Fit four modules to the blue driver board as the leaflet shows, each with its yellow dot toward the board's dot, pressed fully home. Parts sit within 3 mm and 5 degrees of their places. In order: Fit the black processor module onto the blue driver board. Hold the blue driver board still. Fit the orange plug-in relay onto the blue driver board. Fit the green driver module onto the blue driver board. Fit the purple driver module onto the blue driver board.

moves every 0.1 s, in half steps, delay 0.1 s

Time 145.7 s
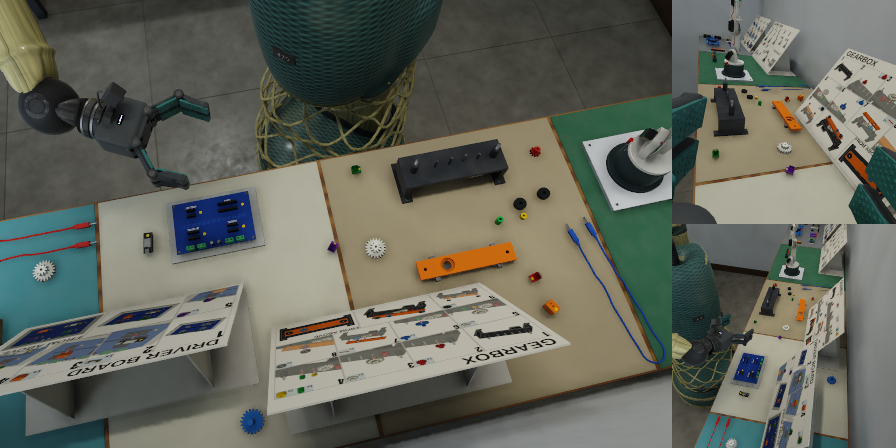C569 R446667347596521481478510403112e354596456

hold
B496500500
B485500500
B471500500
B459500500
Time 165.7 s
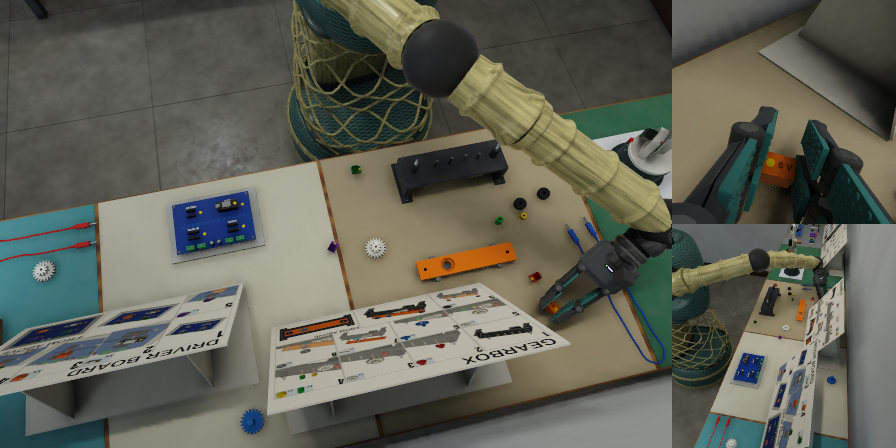C569 R606719292436558450438500579023e542647375

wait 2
R501480502
R499460506
R494440523
R490430543
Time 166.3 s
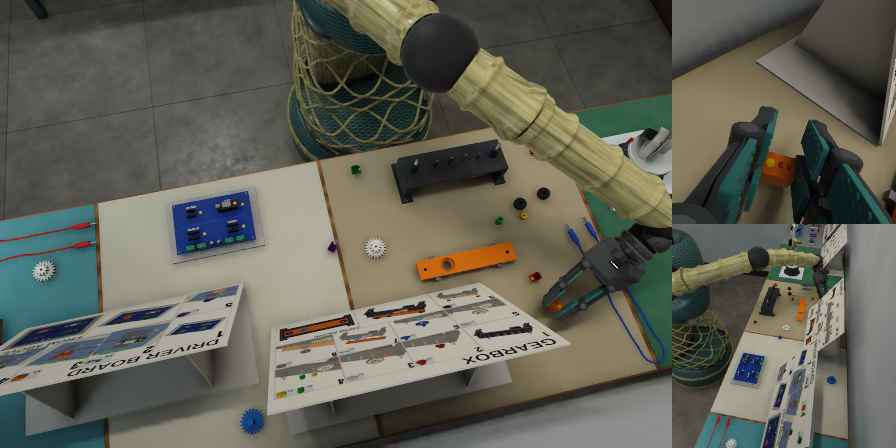C569 R605712295436558450438500579023e540642376

R487430559
R486442569
R485452575
R483456574e485426534
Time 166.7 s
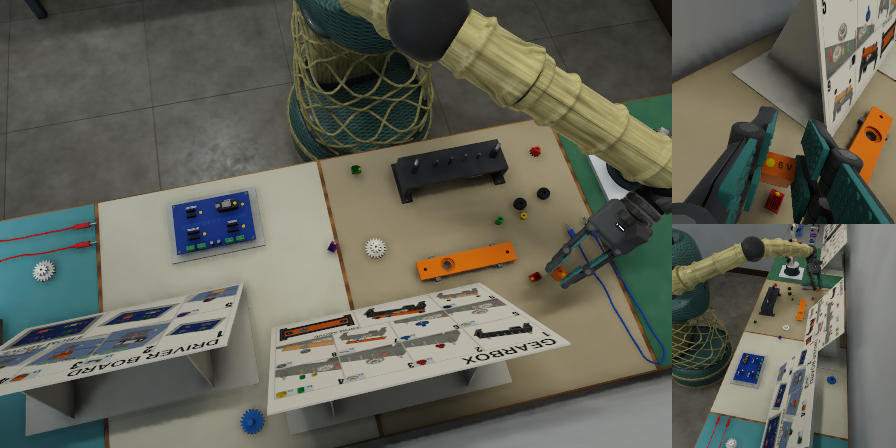C569 R602699309437558449438501578023e533627379

R485468563e493434536
R490478550e493460522
R495492525e496484508
R497498507
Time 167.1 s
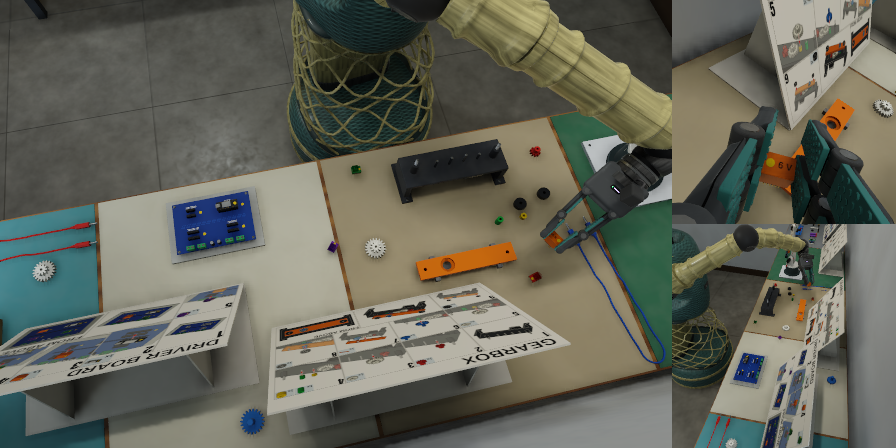C569 R600694319436558449438501579023e531616384

hold
hold
R497500499
B500500494
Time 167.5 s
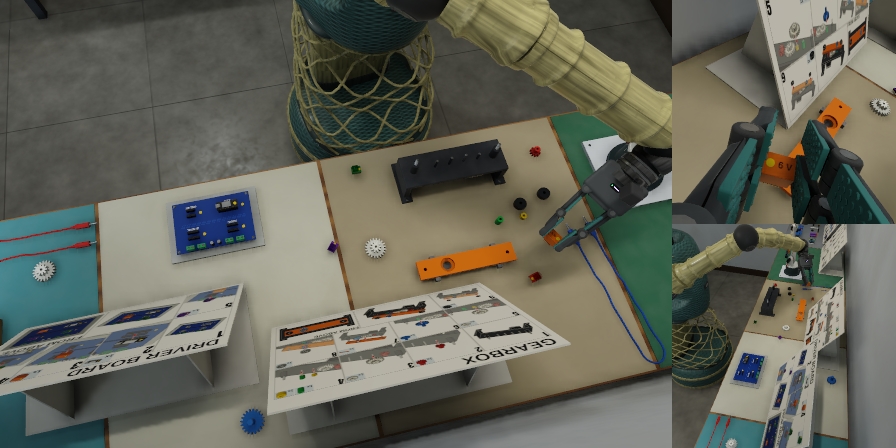C569 R599694319436558450438500579023e531616384

R500500500 B500500483
B500500471
R496500498 B500500459
B500500448
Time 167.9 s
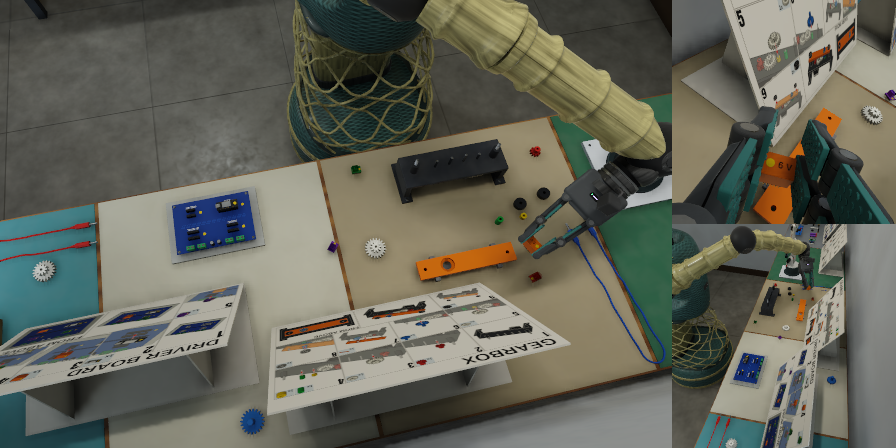C569 R583694314432558455445500584023e520616385

R496500501 B500500439
R497498502500502500500 B500500433
R498498501 B500500428
B500500424
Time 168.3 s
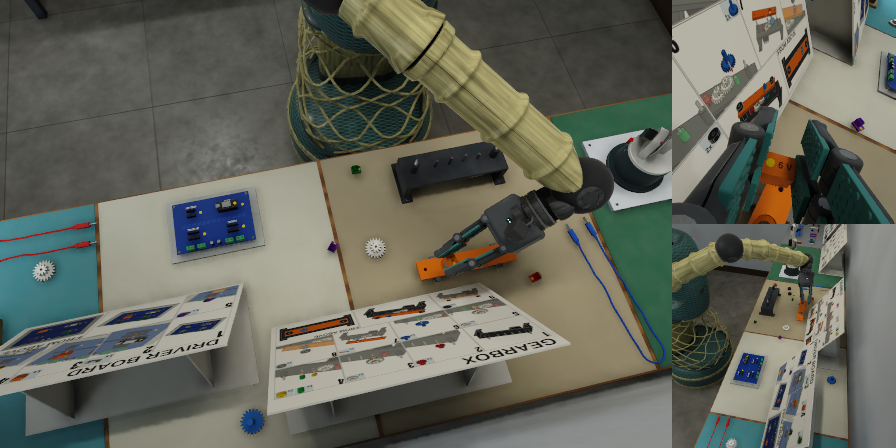C569 R541694307424558470464500593023e493616389

B500500423
B500500424
B500500428
B500500434
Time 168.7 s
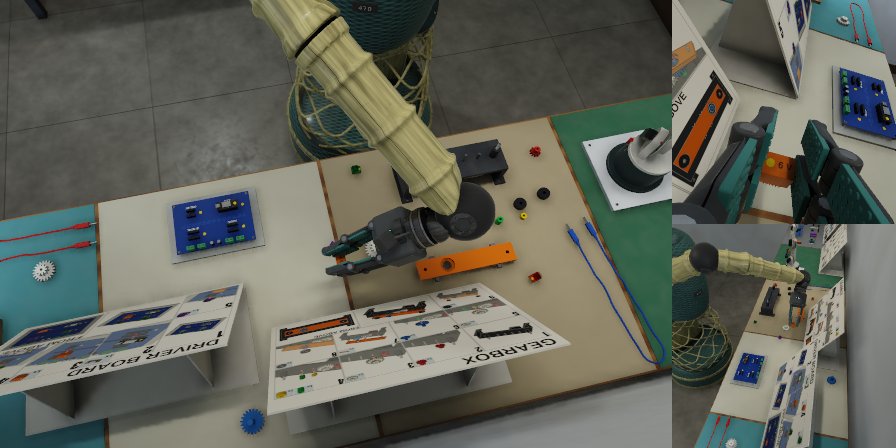C569 R487694310419558490488500599023e465616400

B500500441
B500500449
B500500460
R504500499 B500500472
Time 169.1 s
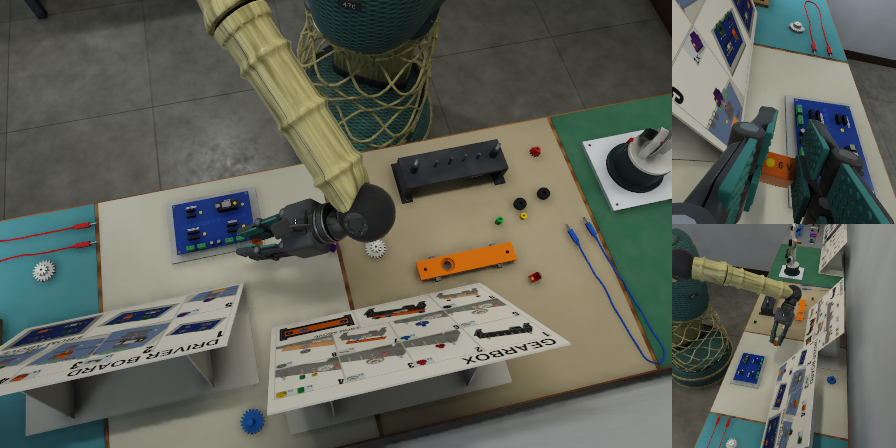C569 R458694318419559502503500600023e447616411

B500500484
R506500498
hold
hold
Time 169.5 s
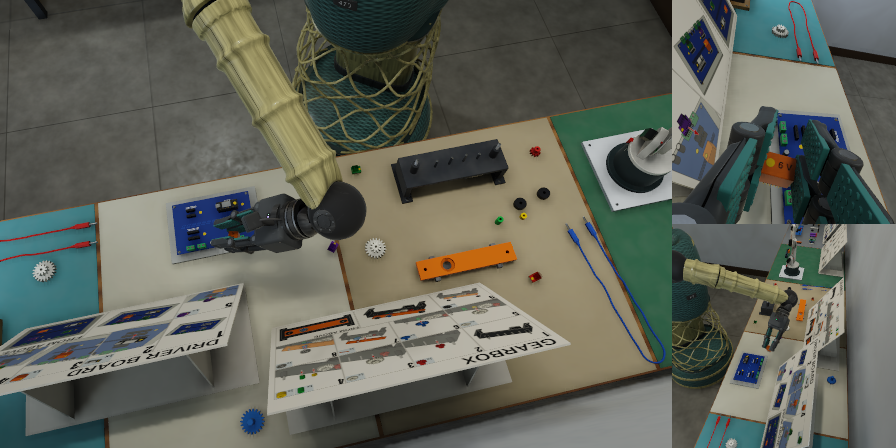C569 R456694319419558503504500600023e445617413

R500498500500498500500
hold
R500500500
hold
